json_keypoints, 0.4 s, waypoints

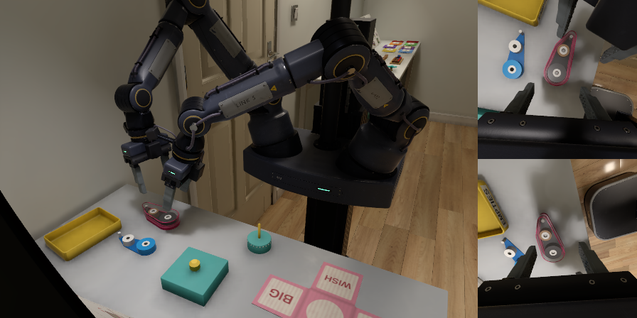R 449 -308 92, 4 17 -98, -97 25 0, 68. L 471 -221 91, 6 -32 -95, -98 -18 0, 74. Base. Camera 983 273 544, -76 -46 -46, -51 86 -3
{"right": {"points": [444.2, -328.9, 210.4, 492.0, -319.3, 92.1, 406.4, -297.1, 92.4]}, "left": {"points": [463.6, -183.4, 204.7, 424.4, -229.9, 91.1, 516.8, -213.1, 91.2]}, "base": [0.0, 0.0, 0.000]}

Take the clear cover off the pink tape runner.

{"right": {"points": [467.7, -328.9, 158.1, 513.1, -306.4, 40.6, 424.7, -301.4, 40.8]}, "left": {"points": [473.0, -205.5, 163.8, 424.8, -249.9, 52.8, 518.8, -252.1, 52.6]}, "base": [0.2, -0.2, 0.000]}
